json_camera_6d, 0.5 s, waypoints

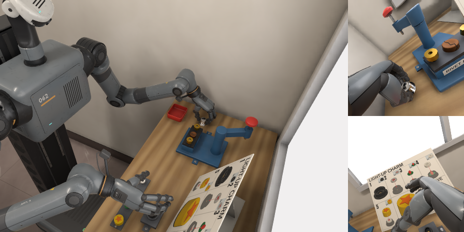R -54 218 833, 70 -2 72, 60 57 -56, 96, tips 17 -13 122, 29 106 124, 6 107 125, -18 107 121. L 136 16 1275, -2 72 70, -93 -26 24, 27, tips 17 -26 123, 26 -70 124, 6 -69 124, -14 -42 56. Base. Camera 932, 6 -70 -71
{"right": {"position": [-0.054, 0.218, 0.833], "rotation": [0.400, -0.819, -0.410, 0.595, 0.573, -0.563], "gripper": 0.096, "thumb": [0.017, -0.013, 0.122], "index": [0.029, 0.106, 0.124], "middle": [0.006, 0.107, 0.125], "ring": [-0.018, 0.107, 0.121]}, "left": {"position": [0.136, 0.016, 1.275], "rotation": [-0.356, 0.646, -0.675, -0.934, -0.261, 0.242], "gripper": 0.027, "thumb": [0.017, -0.026, 0.123], "index": [0.026, -0.070, 0.124], "middle": [0.006, -0.069, 0.124], "ring": [-0.014, -0.042, 0.056]}, "base": [0.000, 0.000, 0.000]}

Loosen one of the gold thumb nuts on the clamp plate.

{"right": {"position": [-0.054, 0.218, 0.833], "rotation": [0.400, -0.819, -0.410, 0.595, 0.573, -0.563], "gripper": 0.096, "thumb": [0.017, -0.013, 0.122], "index": [0.029, 0.106, 0.124], "middle": [0.006, 0.107, 0.125], "ring": [-0.018, 0.107, 0.121]}, "left": {"position": [0.137, 0.016, 1.275], "rotation": [-0.356, 0.646, -0.675, -0.934, -0.261, 0.242], "gripper": 0.041, "thumb": [0.017, -0.018, 0.123], "index": [0.026, -0.075, 0.124], "middle": [0.006, -0.075, 0.125], "ring": [-0.013, -0.040, 0.066]}, "base": [0.000, 0.000, 0.000]}
